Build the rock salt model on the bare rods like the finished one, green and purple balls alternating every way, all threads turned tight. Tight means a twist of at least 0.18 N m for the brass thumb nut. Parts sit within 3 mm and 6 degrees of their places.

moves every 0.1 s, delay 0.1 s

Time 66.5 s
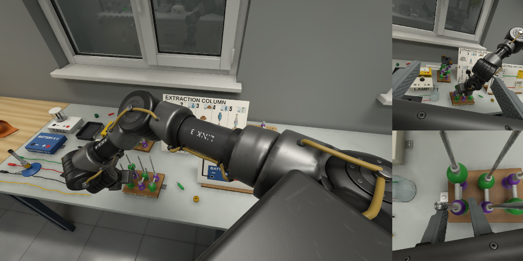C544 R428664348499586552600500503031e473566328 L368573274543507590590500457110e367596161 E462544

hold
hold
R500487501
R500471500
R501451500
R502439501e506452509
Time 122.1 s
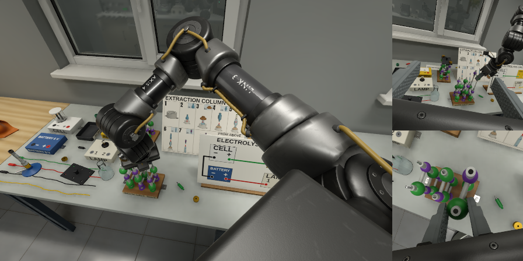C544 R453637345484591538591500540030e500539353 L368573274543507590590500457110e367596161 E462544

R500529500
R500534500
R500532500
R500522500500500501511
R501511500
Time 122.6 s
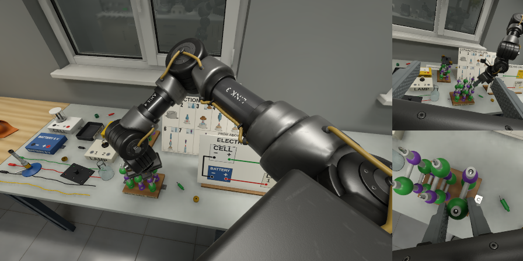C544 R453649345484591537591500541030e498549353 L368573274543507590590500457110e367596161 E462544

R501503500
hold
hold
hold
R500486500e498485498
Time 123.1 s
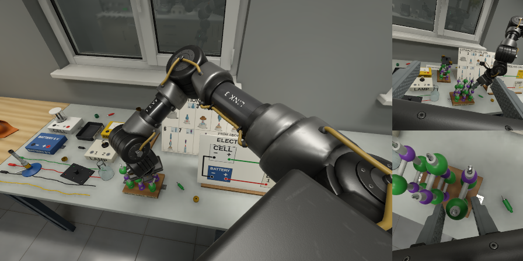C544 R453652345483591538591500540041e498552353 L368573274543507590590500457110e367596161 E462544

R500470500e502473499
R502452500500497501500e511461502
R505441501500492503500e527455508
R513436506499484509500e559454520
R522437510498477513500e592466529
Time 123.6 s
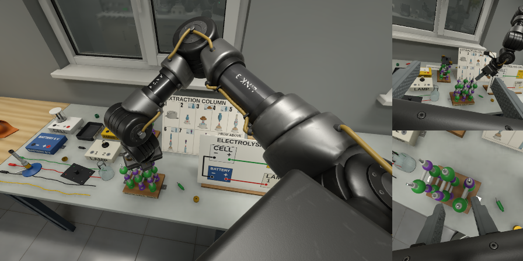C544 R454632345477590536588503547041e503537355 L368573274543507590590500457110e368596161 E462544

R530439513497471515500e620483529
R534440513497468516500e635499519
R537443511499466516500
R538443509501466515500
R540444506504468515500
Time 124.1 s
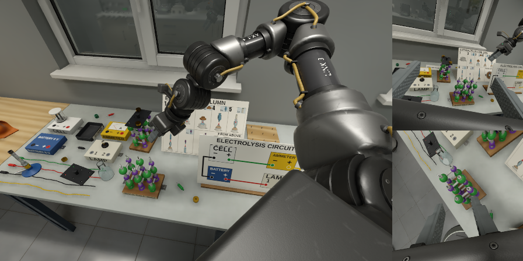C544 R469602350442581512550523584041e559530364 L368573273543507590590500457110e367596161 E462544

R542445504506471515500
R543447502509476512500
R543446501511480509500
R545447500513482506500
R545451499513484505500
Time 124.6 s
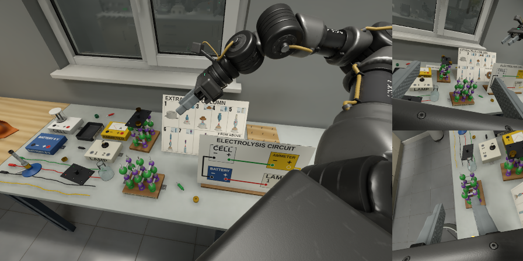C544 R491575352426567493505515599041e601539351 L368573273543507590590500457110e367597161 E462544

R539464499511487504500
R531478500508490503500
R519490501504494502500
hold
hold
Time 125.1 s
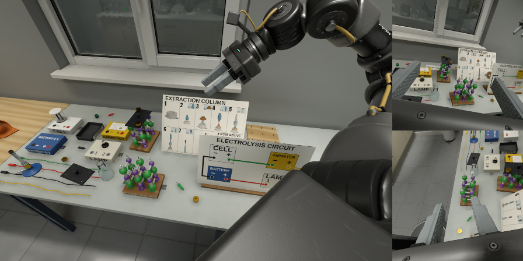C544 R507561352424564490487500599041e614544341 L368573274543507590590500457110e367597161 E462544

hold
hold
B501500496
B502500486
B504500471
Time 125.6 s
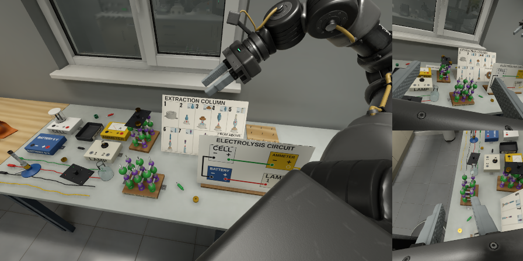C544 R506561352424564490487500599041e614544342 L368573274543507590590500457110e367597161 E462544

R501500502 L501500502 B507500457
R502500502 B508500446
L501500503 B509500440
B510499434
R501500499 B510499432
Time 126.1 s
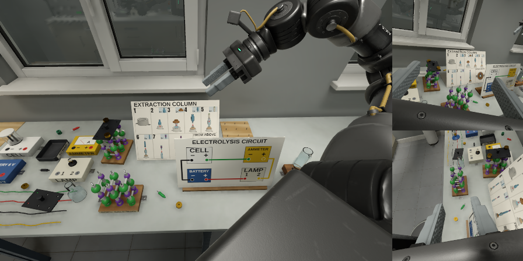C544 R507561352424564490487500599041e614544341 L368573274543507590590500457110e367597161 E462544

B509499432
R501500500 B508499437
B507499445
B505500455
R499499499 B503500468
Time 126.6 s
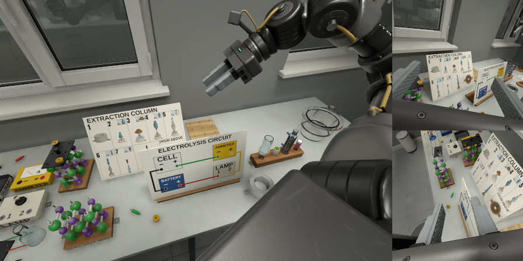C544 R507561352424564490487500599041e614544340 L368573274543507590590500457110e367597161 E462544

R498499498 B501500482
L499500498
R498500499 L499500497
hold
hold
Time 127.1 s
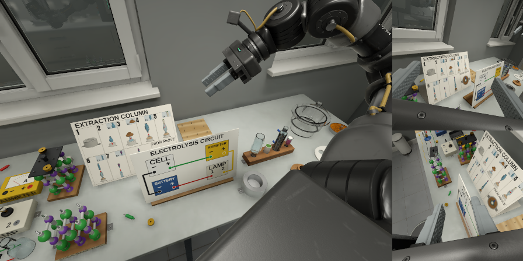C544 R506561352424564490487500599041e614544341 L368573273543507590590500457110e367596161 E462544

hold
hold
hold
hold
hold
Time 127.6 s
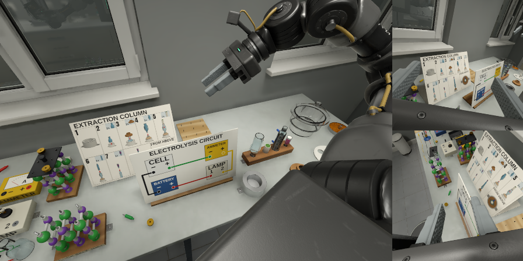C544 R506561352424564490487500599041e614544341 L368573273543507590590500457110e367596161 E462544

R500504500e500504500 L500504500e500504500
R500511500e500511500 L500510500e500511500
R500518500e500518500 L500518500e500518500
R500523500e500523500 L500523500e501522500
R500526500e501524499 L500527500e502523499
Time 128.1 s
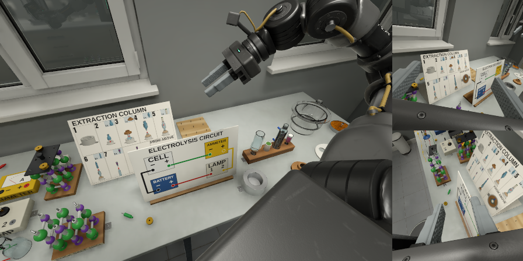C544 R506562352424564490487500599041e614543341 L368574273543507590590500457110e367595161 E462544

R500525500e501522499 L500525500e501522499
R500523500e500521499 L500523500e500522500
R500521500e500521500 L500521500e500522500
R500521500e500522500 L500521500e500522500
R500521500e500522500 L500521500e500522500
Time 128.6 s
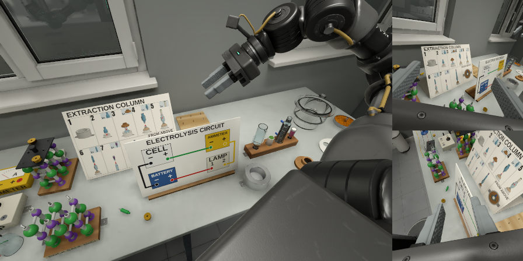C544 R506563352424564490487500599041e614545341 L368575273543507590590500457110e368597161 E462544

R500520500e500522500 L500520500e500521500
R500521500e500521500 L500521500e500521500
R500522500e500522500 L501522500e500521500
R500522500e500522500 L500522500e500522500
R500521500e500522500 L500521500e500522500
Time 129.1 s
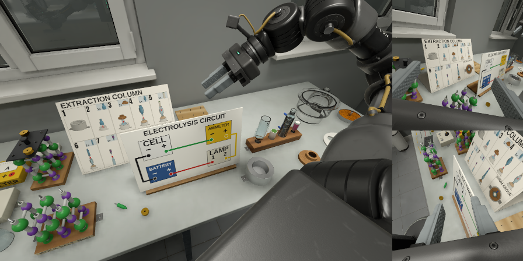C544 R506563352424564490487500599041e614544341 L368575274543507590590500457110e368596161 E462544

R500518500e499520500 L500518500e499520501
R500512499e499516501 L500512500e498516501
Le498508501
R500501500
hold
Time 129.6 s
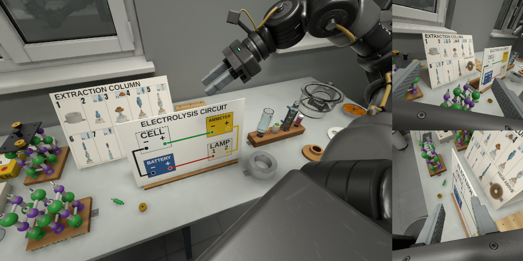C544 R506561352424564490487500599041e614544341 L368573274543507590590500457110e367596161 E462544

hold
hold
L500501500
E509501
E533504
E566508
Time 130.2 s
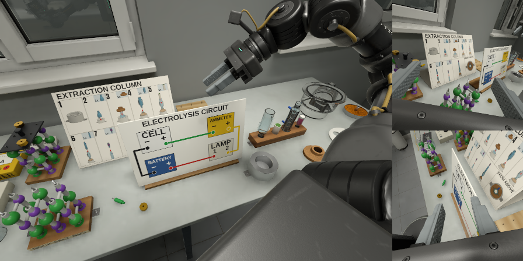C545 R509561352424564491489500599041e616544339 L369573276545507589589500455110e366596164 E463544

E599512
E622515
E631517
E624516
E602513
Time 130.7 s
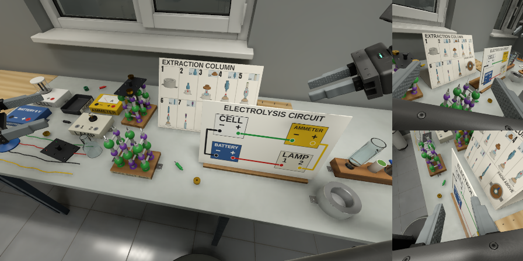C549 R579560324433564538549500587041e659542251 L421572345589507546546500411110e353595256 E499549

E568508
hold
hold
hold
hold
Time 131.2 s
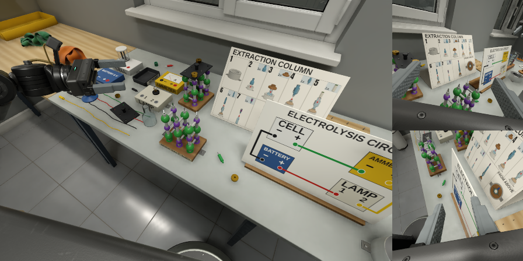C551 R599559304444564552568500573041e659542214 L451571361597507524524500403110e363594290 E513550

hold
hold
L494509507499499502460
L487520516499499505460
L479533527498498509460
L473541535497496512460
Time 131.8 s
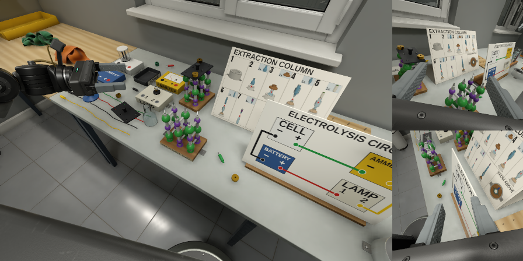C551 R599559304444564552568500573041e659542214 L447576365596512524525500403085e362593291 E513550

R500500500 L469547539496495515460
L468549540495494517500
L469550539494494519500
L469550538494494519500
L469551538493494518500
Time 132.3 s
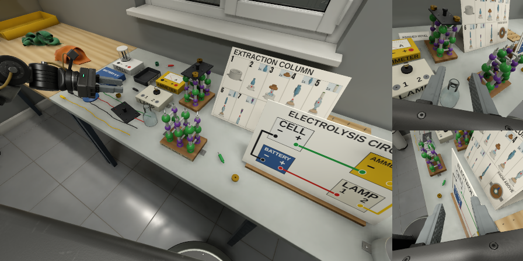C551 R599559304444564552568500573041e659542214 L430603386586542531534500406038e365581303 E513550

L471553537493494517500
L474552535494495515500e525484534
L477549530495496513500e526484532
L483537521497497509500
L492526511499498505500
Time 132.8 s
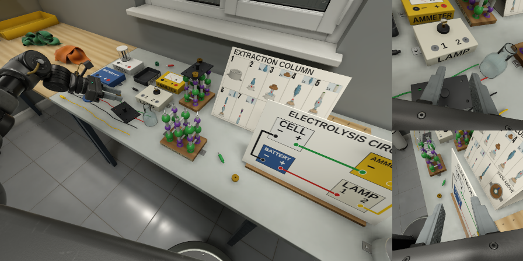C551 R599559304444564552568500573041e659542214 L418625401572562531540499408038e375575317 E513550

L498514504
L500505501500499501500
L500501500
hold
hold
L500509499
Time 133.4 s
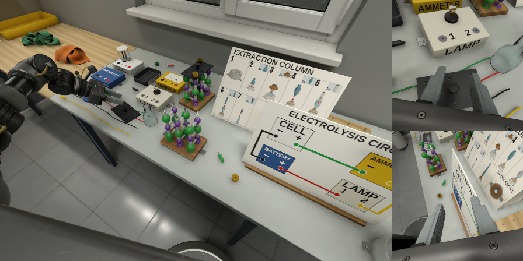C551 R599559304444564552568500573041e659542214 L417630403570564532542500409038e378575320 E513550

L500519498
L501527498
L501528499
L501524499
L500516499
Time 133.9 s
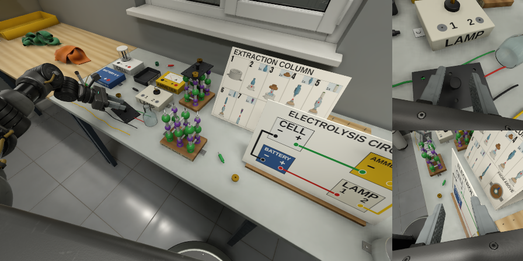C551 R599559304444564552568500573041e659542214 L417641402570564532542500409038e381580321 E513550

L500508500
hold
hold
L500500500500500501472
hold
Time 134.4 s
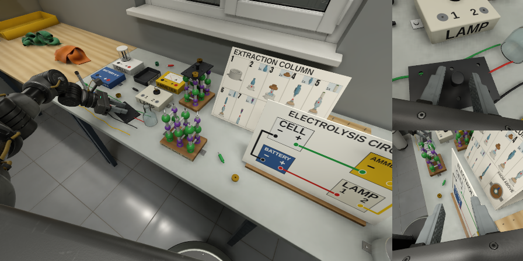C551 R599559304444564552568500573041e659542214 L417644402570564532542500409038e382581321 E513550

L500500500500500500500
L500500500
hold
hold
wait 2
L500490500
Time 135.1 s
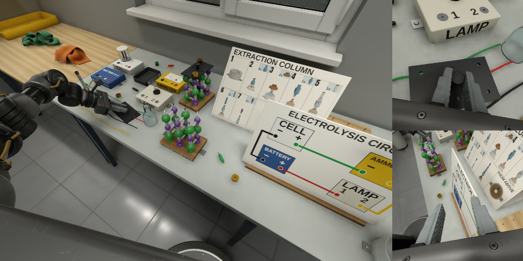C551 R599559304444564552568500573041e659542214 L417644402570564532542500409019e382581321 E513550

L500477500
L500457500
L502444498
L510437495500499500500
L520438491499498500500
